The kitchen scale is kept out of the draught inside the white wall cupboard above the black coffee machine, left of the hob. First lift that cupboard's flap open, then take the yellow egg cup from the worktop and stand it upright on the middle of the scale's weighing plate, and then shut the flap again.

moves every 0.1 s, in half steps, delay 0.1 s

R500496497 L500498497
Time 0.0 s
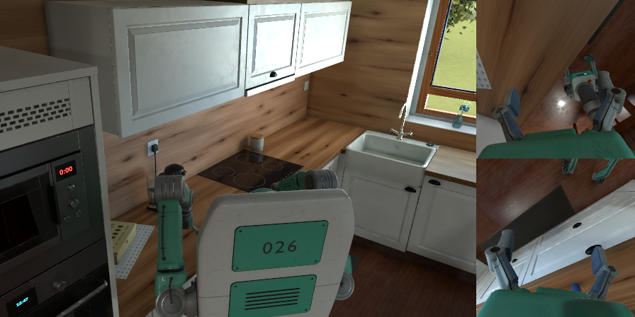C524 R560770661500600500402500480116e588671593 L455770633500600500598500519116e452669562

R500494497 L500494497
R500484497e498492507 L500484497e500492506
R500472497e498478507 L501470499e498478507
R500458497e498464507 L501458499e498464507
R500450497e499460504 L500450497e499460504
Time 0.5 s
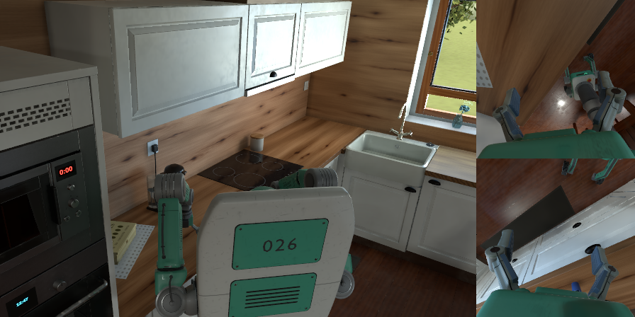C524 R560766661500600500402500480116e588667593 L455766633500600500598500519116e452664562

R501442499e500458503 L500442497e499456501
R501444499e500458503 L500444497e499458501
R500448497e499460504 L500448497e500460506
R500458497e498462507 L500458497e500462508
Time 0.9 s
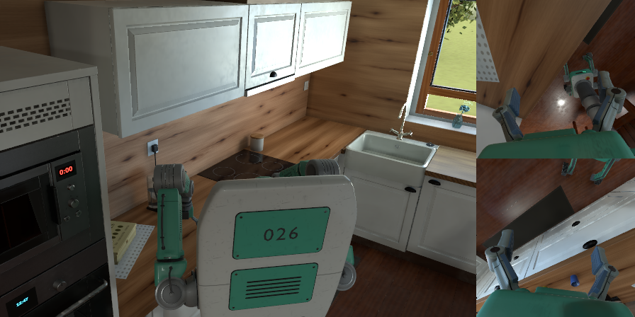C524 R560756661500600500402500480116e588659592 L455756633500600500598500519116e452656561

R499458499e497462508 L500458500e500462508
R500456497e498462507 L500456497e498462507
R500452497e499462504 L500452497e499460504
R500452497e500462506 L500452497e500462506
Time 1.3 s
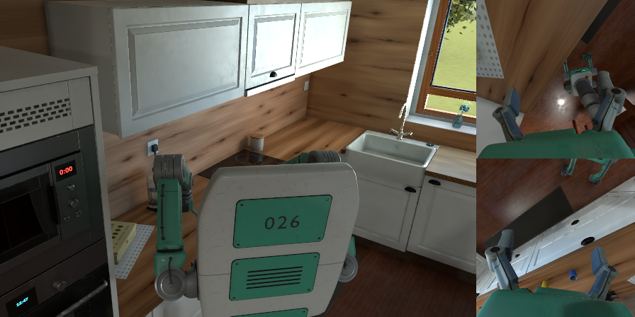C524 R560748661500600500402500480116e588650592 L455748633500600500598500519116e452647561

R500454497e498462507 L500454497e498462507
R501456499e498462507 L500454497e498462507
R501456499e497462506 L501456499e498462507
R500454497e497462506 L501456499e500462508
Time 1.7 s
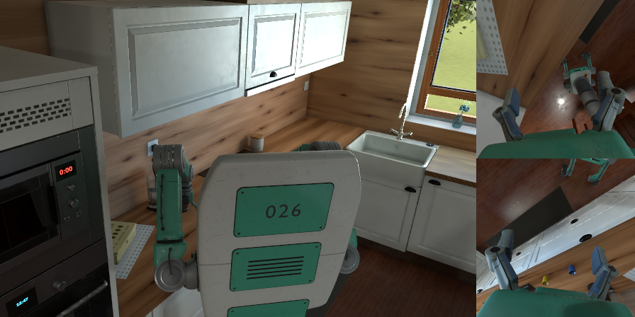C524 R560739661500600500402500480116e588641592 L454739633500600500598500519116e452639561

R500454497e498462507 L500456497e500462508
R500460497e498464510 L500460497e498462510
R500472497e497470511 L500470497e498468513
R500486497
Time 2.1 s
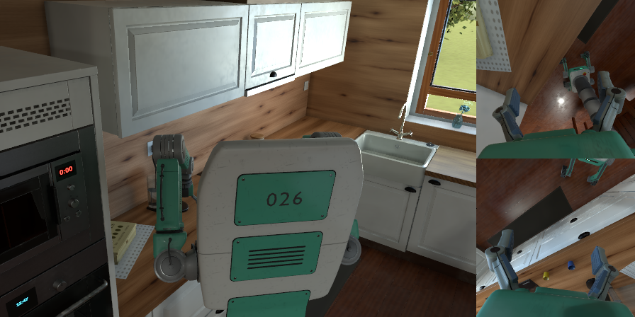C524 R560730661500600500402500480116e588633592 L455730633500600500598500519116e452630561

hold
L500498497
hold
hold
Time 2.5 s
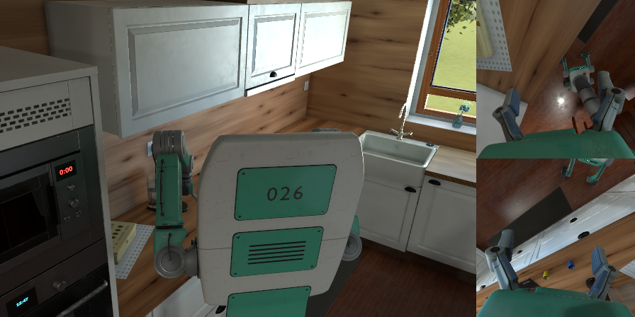C524 R560729661500600500402500480116e588630593 L455729633500600500598500519116e452627562

hold
B501497503
B504492510
B508484519
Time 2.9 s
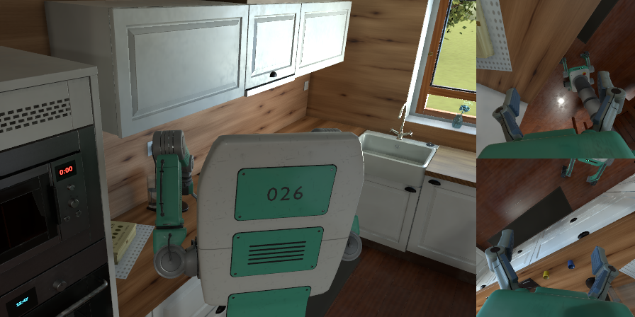C524 R560729661500600500402500480116e588630593 L454729633500600500598500520116e452627562

B512476527
B516469535
B519462543
B522457551
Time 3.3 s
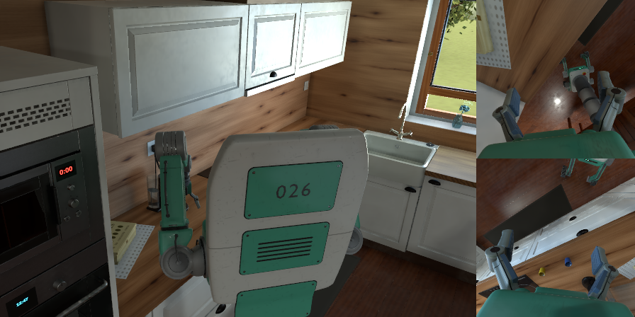C524 R556728669500600500404500473116e590630603 L453729633500600500596500527116e457628562

B525452558
B529448563
B532443568
B534440572
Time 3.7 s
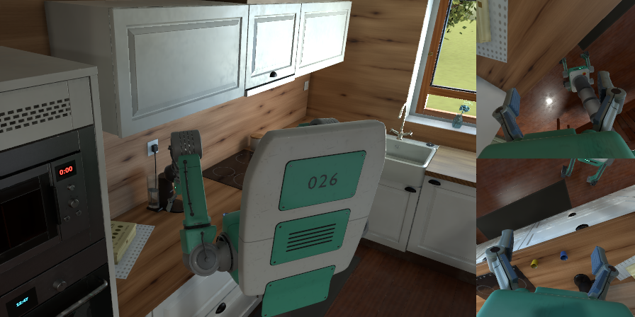C524 R550729685500600500409500458116e593630626 L454729634500600500591500542116e468627564

B535437576
B536436577
B537435579
B537434579
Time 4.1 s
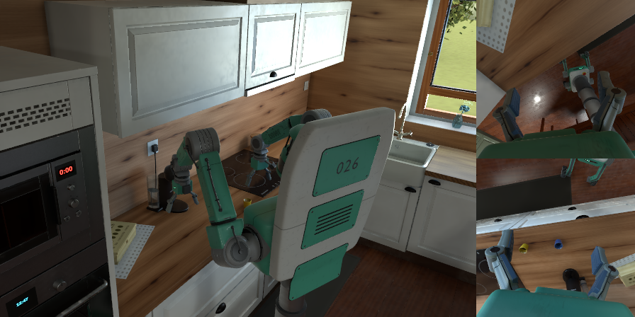C524 R536729706500600500420500440116e590630656 L452729635500600500580500560116e481627570

B536435578
B535436576
B535439574
B533441570
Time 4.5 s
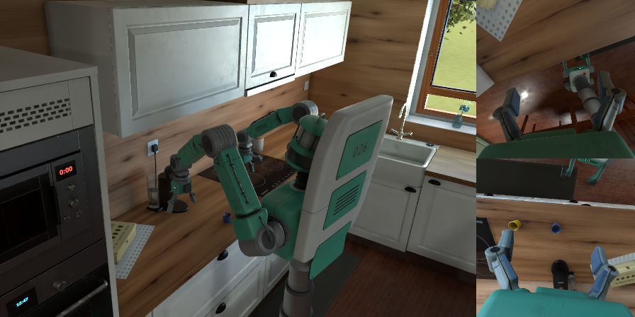C524 R514729725500600500437500422116e577630694 L451729636500600500563500578116e496627580

B530445565
B527450560
B524456554
B520461547
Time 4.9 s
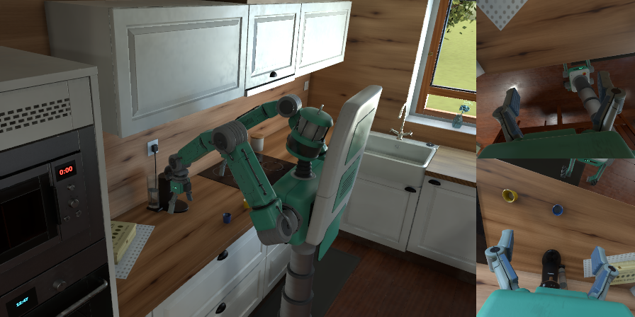C524 R498729735500600500451500413116e567630711 L450729637500600500549500587116e502627587

B517467539
B514473531
B510481523
B505488514
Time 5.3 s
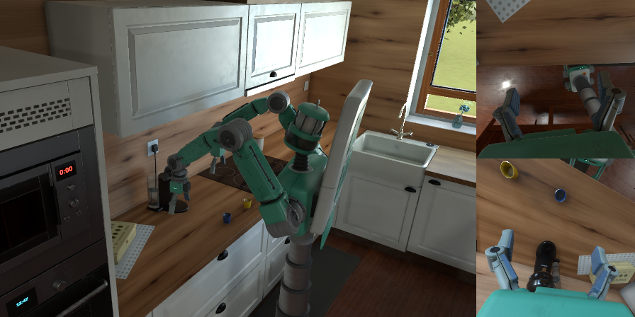C524 R485729740500600500462500408116e556630724 L449729637500600500538500592116e507627593

hold
hold
hold
hold
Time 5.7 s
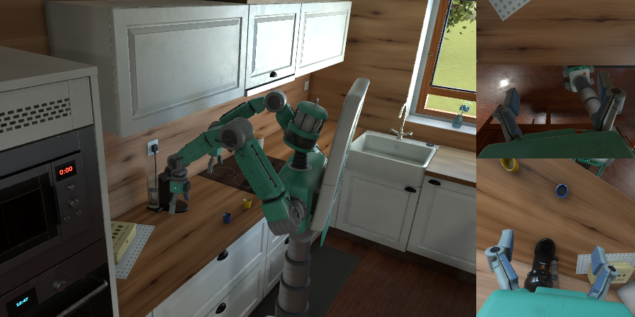C524 R482729740500600500464500407116e554630726 L449729637500600500536500593116e508627595

hold
hold
hold
hold
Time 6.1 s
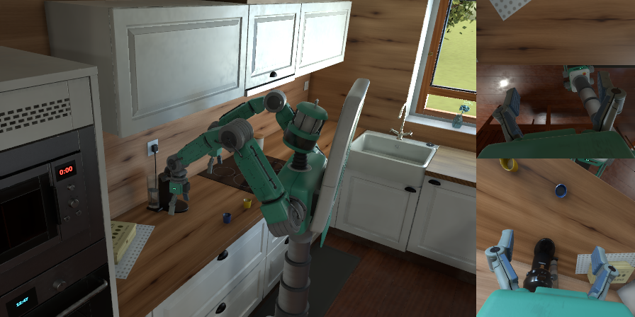C524 R482729740500600500464500407116e554630727 L449729636500600500536500593116e508627595

hold
hold
R507502502501508501500 L497492500506502509460
R510506504503514506500 L490486504512504516460
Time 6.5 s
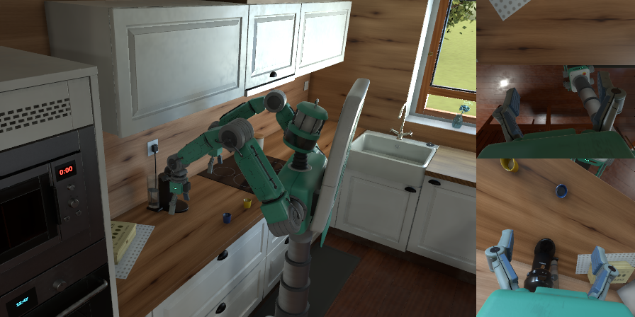C524 R482729740500600500464500407116e554630727 L449729636500600500536500593116e508627595

R515510507503522509500 L484478510519504523460
R518510507503526509500 L479476515524504527500
R520514509504530510500 L473474524528506529460
R518514510504530510500 L468474531529506527479
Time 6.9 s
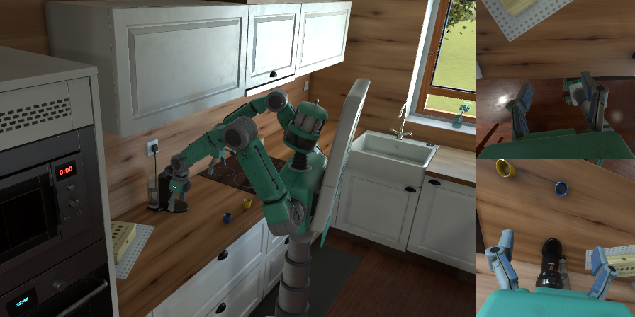C524 R485732742495600502449499414116e556629725 L445725639483598514540493592068e511624591

R517514509503530511500 L468474533531504526500
R517514509503528511500 L471474533531504526500
R518514510501528510500 L474476531531506523500
R518514510501528510500 L477474528532506522500
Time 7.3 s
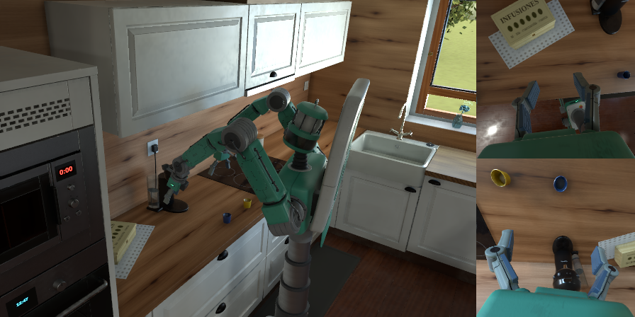C524 R488735744488599506432496426116e557627721 L438720646467588535545482587060e510623583

R518514510500530511500 L478476524534504520500
R517514509501528513500 L481474524535504522500
R518514510501528513500 L483474522535504519500
R518514510500528511500 L483472522536504518500
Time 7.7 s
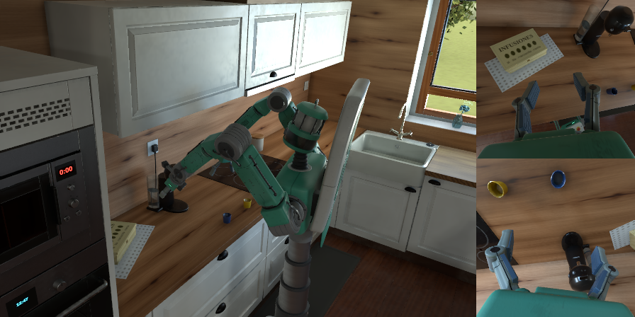C524 R491739746482598509419490442116e558626718 L433716652457571555552469580060e505626573

R518514510498528513500 L484474521536506518500
R518514510498528513500 L484474521538506516500
R518514510498528513500 L486474520537504515500
R518514510498528513500 L487474518538504513500
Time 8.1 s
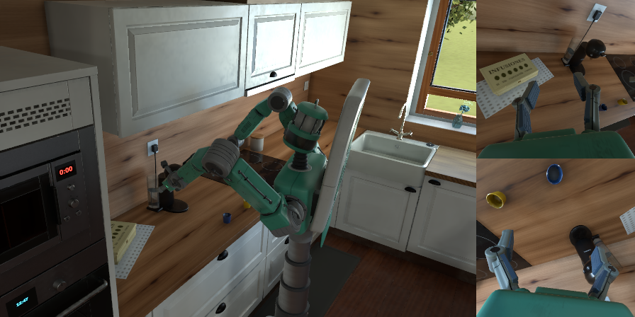C524 R495742749475596513410482460116e559626717 L429711656452549573558456568060e495635559

R518514510498528513500 L488472517538506513500
R520516512496528513500 L488472514538506513500
R520516512496528513500 L490472513538506511500
R520514512497528514500 L490472513538506511500
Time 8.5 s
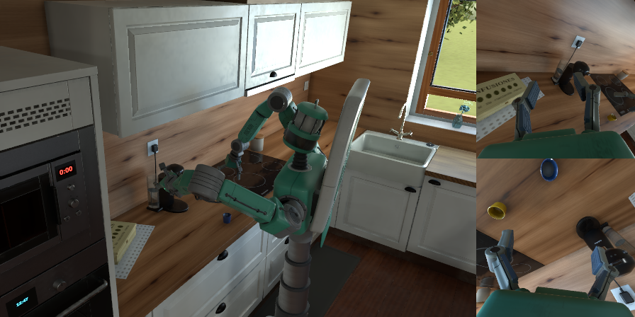C524 R498746751470594516406473479116e559626718 L426706659452524584565446553060e485651546

R520514512497526514500 L490472510538506511500
R520514512495526515500 L491472508538506511500
R518516513494526514500 L491472508539508509500
R518516513493526515500 L490470507539508509500e473600495
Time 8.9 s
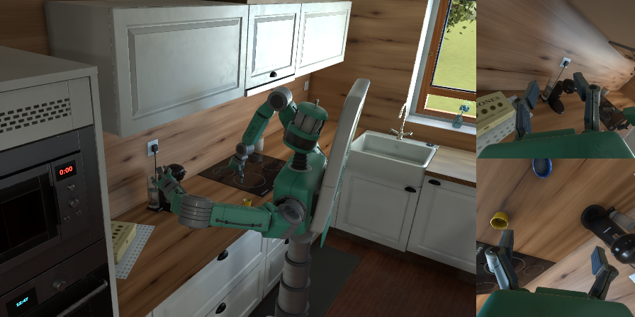C524 R501749753464591520407463498116e559626722 L424701661454498589571438535060e477673537

R520516512493526515500 L491472503539508509500
R520514512493526515500 L493470504539508509500
R520514512493526515500 L493470501539508509500
R520514512494526517500 L492468500539508509500
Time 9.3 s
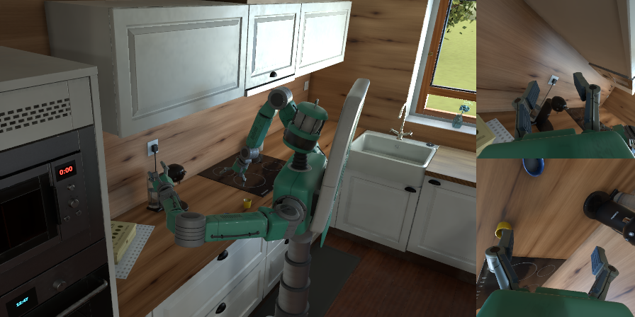C524 R505753755458588523413454517116e561627731 L421695661460471587576436514060e472690536

R520516512494526517500 L492470497538508508500
R520516512493526515500 L492468497538508508500
R518516513491524517500 L489468494538508508500
R520514512491524517500 L487466493539508509500
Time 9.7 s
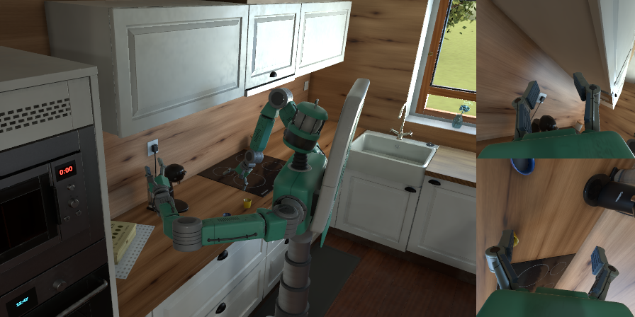C524 R508756757453584527423446535116e563631742 L418689660467446578579439492060e470698541

R520516512491524517500 L486466488539508509500
R520514512490524518500 L485464487538508508500
R520514512490524518500 L483462483537508509500
R520514512490524518500 L482460481538508511500
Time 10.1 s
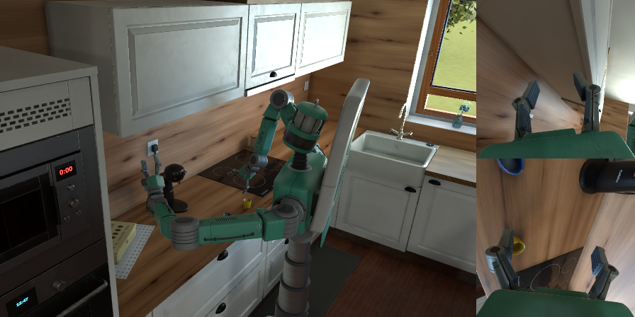C524 R512760759448580530438440551116e566637756 L414683657474426562581449472060e467703549

R518516510490522518500 L479458476538508511500
R518516510490522518500e515544555 L476456470537508512500
R518514510490522518500e516546551 L475448460538506513500
R518512510488522520500e519548551 L474444453537506515500
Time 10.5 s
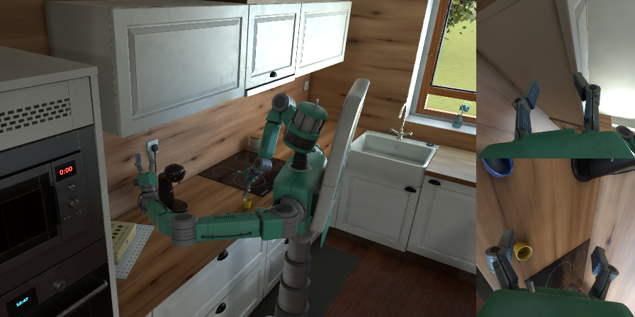C524 R515764762443575534455437564116e570645769 L409675652485410542583465455060e465706559

R518514510488522520500e520552553 L473434451535506516500
R518514510488520520500 L474426456534504518500
R517514509490518515500 L479426467529502516500
R514510506491514514500 L488428479524502516500
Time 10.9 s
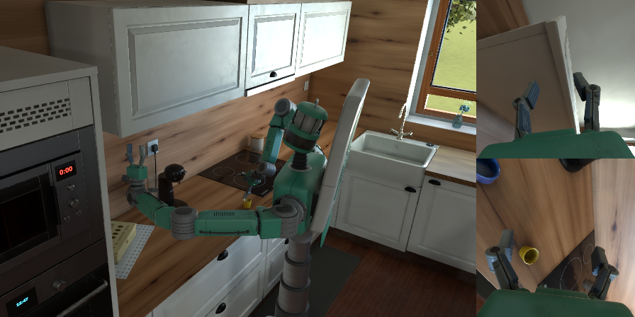C524 R519768764438570537476439575116e577658782 L402660643499401517584490446060e464705573

R510504504494510511500 L495440489515500513500
R508502503496506507500 L500456494510500510500
R506500500499504504500 L504476496
hold
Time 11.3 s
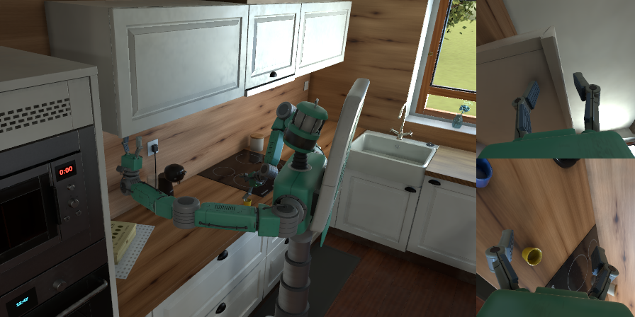C524 R520769766437567538483440579116e579662785 L401651642506401509584500445060e464702581

R501496496500500500500
hold
hold
hold
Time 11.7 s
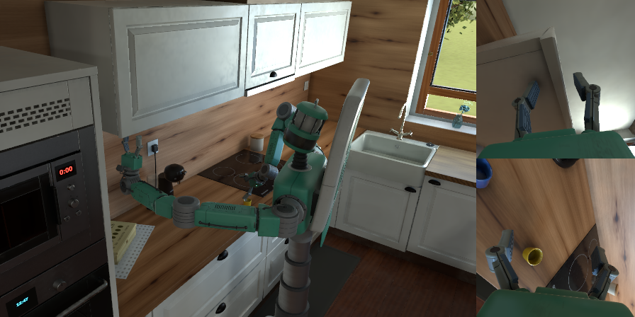C524 R520769765436567538484440579116e580662786 L401651642506401509584500445060e464702582

hold
R501496496 L503496494
R501494496 L504494493
hold
L506496494
R503496497
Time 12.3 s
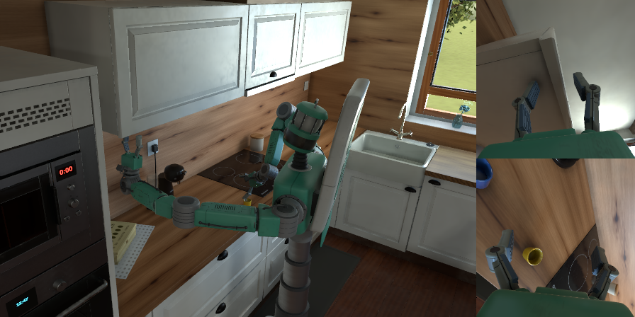C524 R520768765436567538484440579116e580662785 L401650641506401509584500445060e464701581

hold
hold
L507494496
L509490494
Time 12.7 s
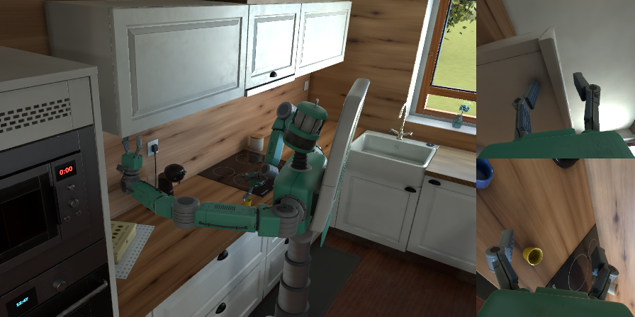C524 R520768765437567538484440579116e580662785 L402651641506401509584500445060e464701581

L507488493
L504486493
L503486494
L503486497e501506510
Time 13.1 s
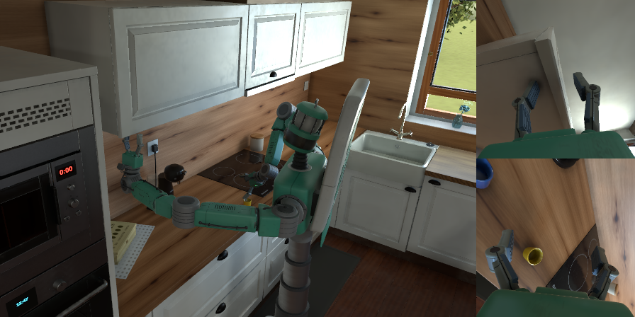C524 R520768765437567538484440579116e580662785 L402649641505401509584499445060e464700579

L504482496
L506498494e501500516
hold
hold
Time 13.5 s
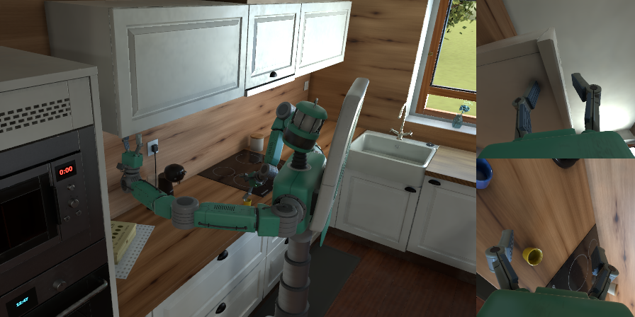C524 R520768765437567538484440579116e580662786 L402649641505401509584499445059e464701579

hold
hold
hold
hold
L503498497500500500460
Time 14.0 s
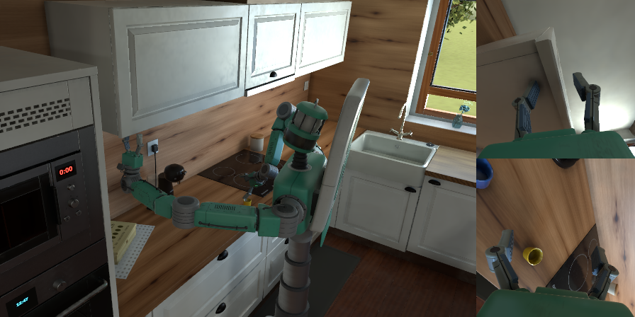C524 R520768765436567538484440579116e580662786 L402649641506401509584500445060e464700579

L503500497500500500460
L503498497501500501460
L504498496501500501460
L504496496500500500460
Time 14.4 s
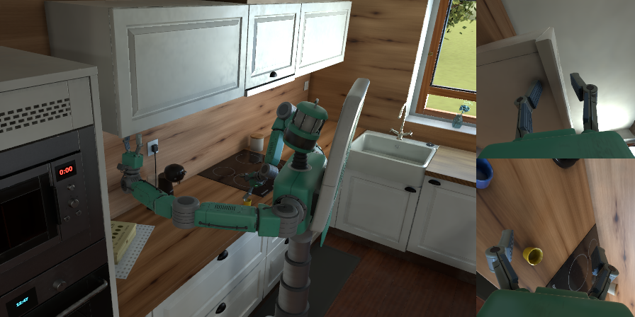C524 R520768765436567538484440579116e580662786 L402649641506401509584500445040e464701580

hold
hold
hold
hold
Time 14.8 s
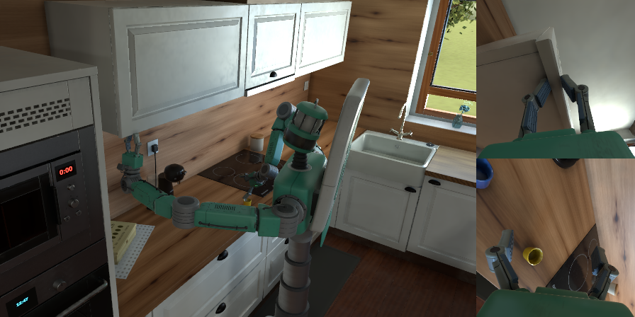C524 R520768765437567538484440579116e580662786 L402649641505401509584500445020e464700579

hold
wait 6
L516496488500498497500
L529496481497498494500
L547494468494498491500
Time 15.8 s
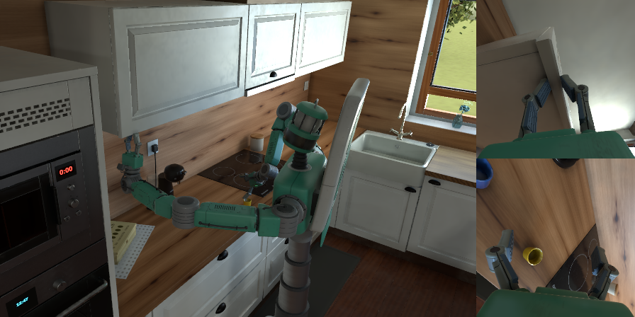C524 R520769765437567538484440579116e580662786 L403649641505401509584499445020e464700578

L563492459492498489500
L582486446490498484500
L593482438488500481500
L599474435486500480500e542490368
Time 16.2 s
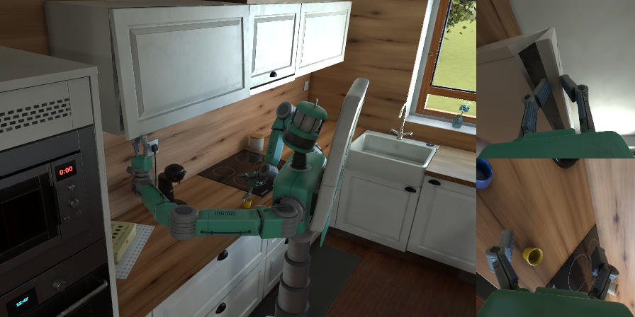C524 R520768765437567538484441579116e580662786 L413649634495401515583488446020e465698555

L599470435486500483500e549492381
L597464437486500483500e554492392
L594458439488500481500
L592454442488500481500
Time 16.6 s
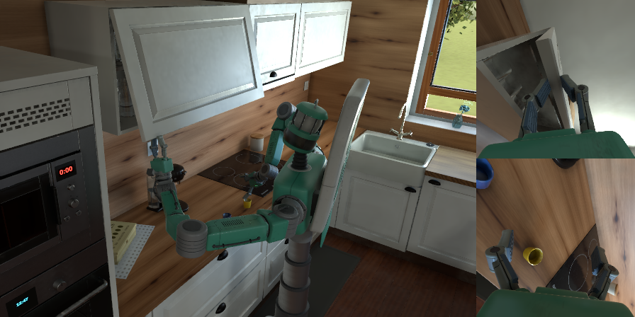C524 R520768765436567538484440579116e580662785 L432644621480405525579469448020e476696529

L590448444488500481500
L589444445486500483500
L586438445486500483500
L583434448488500481500
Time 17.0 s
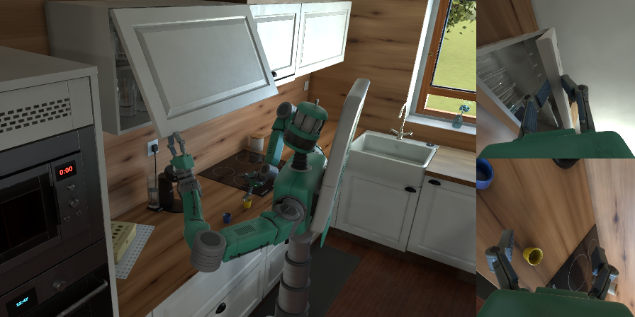C524 R520768765436567538484440579116e580662785 L452635608464414536572450452020e495693506

L580430450488498481500
L577426453488498481500
L573424455488500481500
R504504504497506506500 L569422459488500481500
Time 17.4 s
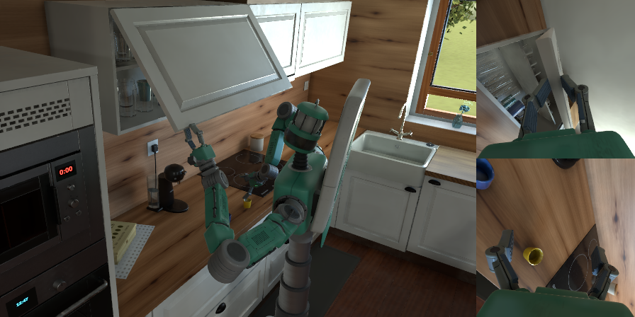C524 R520768765436567538484440579116e580662785 L468622598451425543563435458020e509692495

R508510506493510510500 L563422461488500481500
R513518510488516517500 L559420466489500483500
R517520512485520522500 L556416466489500483500
R521522510484522524500 L556410466488500481500
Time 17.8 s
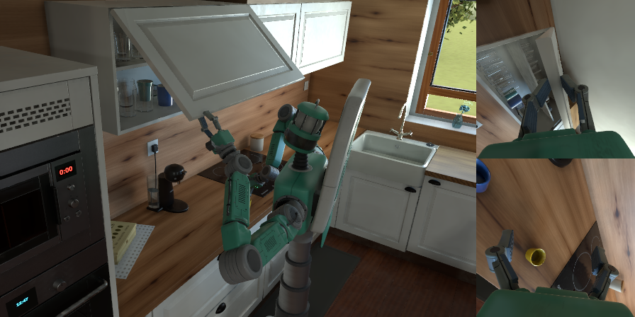C524 R521770765435565539493443582116e582668789 L479609590442436550554424464020e514690493

R522520509483522525500 L554406467486500480500
R524518507483520525500 L550402468486500480500e490426527
R524518507483520525500 L547400471489498480500e487416535
R524520507483520525500 L543394475489498480500e482408545
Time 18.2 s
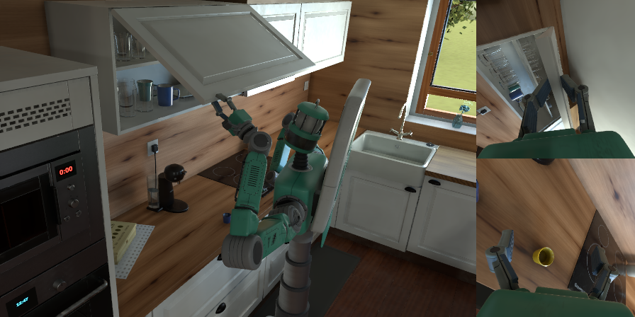C524 R525775767431558543515454587116e590682796 L491591583433451556542413473020e514678496

R521520507481520527500 L539392477488500481500e492400552
R521522510481520527500 L536392479486500480500e500398558
R521522510483520528500 L531392481486500480500e506394569
R522520509481518527500 L527390482489500480500e517392578
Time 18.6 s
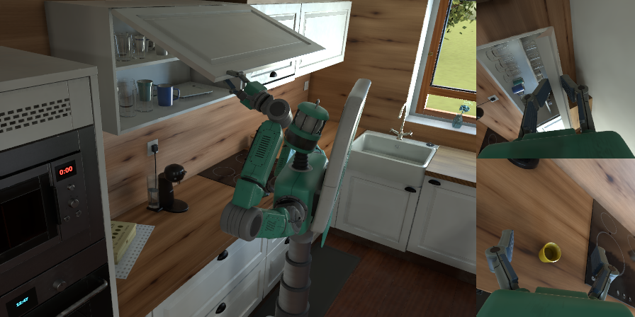C524 R530779769427551546535470589116e597694799 L499570577427467560527406482020e513658506

R524520507481516527500 L523390486489498480500e537394581
R521518507483514525500 L520400489489498483500
R515516505485512522500 L514416492492498486500
R513510504488508517500 L510440496494498491500
